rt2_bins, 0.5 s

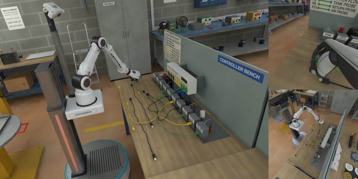R 576 485 21, 3 43 -90, 100 -8 0, 0, tips 23 53 154, 29 81 157, 9 65 89, -15 61 79, -32 60 72. Base. Camera 238 -1368 912, 15 87 -47, 97 -22 -11

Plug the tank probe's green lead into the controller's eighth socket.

0 128 132 115 127 129 128 255 127 120 133 127 136 134 128 128 127 128 129 127 127 128 127 128 128 128
